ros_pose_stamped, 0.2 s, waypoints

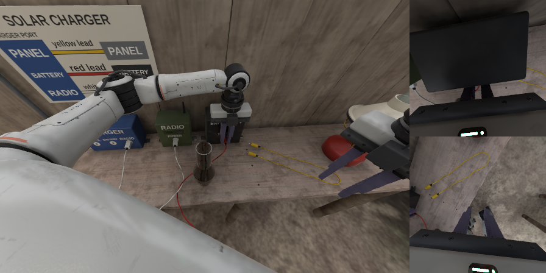R 380 -201 178, 0 0 -100, -63 -78 0, 37. L 498 96 57, -2 -1 -100, 45 -89 0, 14. Base. Camera 140 31 493, 60 26 -76, 40 -92 0
right_pose: {position: {x: 0.3800, y: -0.2011, z: 0.1776}, orientation: {x: 0.942, y: -0.335, z: 0.000, w: 0.001}}
right_gripper: {position: 0.0370}
left_pose: {position: {x: 0.4982, y: 0.0957, z: 0.0571}, orientation: {x: 0.972, y: 0.234, z: -0.010, w: 0.002}}
left_gripper: {position: 0.0136}
base: {forward: 0.0000, left: 0.0000, turn_left: 0.000}

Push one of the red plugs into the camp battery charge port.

right_pose: {position: {x: 0.3809, y: -0.2008, z: 0.1771}, orientation: {x: 0.941, y: -0.339, z: 0.000, w: 0.000}}
left_pose: {position: {x: 0.5067, y: 0.0997, z: 0.0580}, orientation: {x: 0.972, y: 0.236, z: 0.002, w: 0.001}}
left_gripper: {position: 0.0004}
base: {forward: 0.0003, left: 0.0001, turn_left: 0.000}
